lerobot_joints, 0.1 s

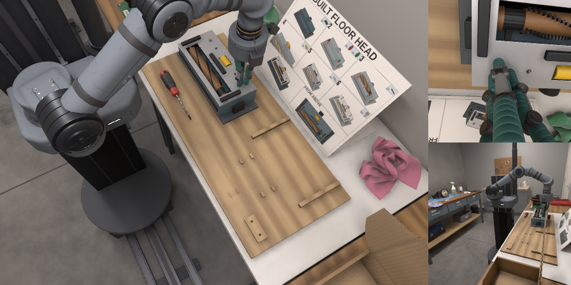R joints -12 -85 51 67 -20 74 117, 160 496 98, 0 -1 -100, -66 -75 1, 10. Torso joints 793. Base. Camera 652 127 894, -39 22 -89, 49 87 0
{"j1.pos": -12.0, "j2.pos": -84.6, "j3.pos": 51.4, "j4.pos": 66.5, "j5.pos": -20.4, "j6.pos": 73.7, "j7.pos": 117.3, "grip.pos": 8, "t1.pos": 792.8, "forward.pos": 0.0, "left.pos": 0.0, "turn_left.pos": 0.0}

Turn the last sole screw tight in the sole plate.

{"j1.pos": -10.4, "j2.pos": -86.3, "j3.pos": 52.1, "j4.pos": 64.6, "j5.pos": -20.8, "j6.pos": 74.8, "j7.pos": 146.9, "grip.pos": 0, "t1.pos": 793.1, "forward.pos": -0.1, "left.pos": 0.0, "turn_left.pos": 0.0}
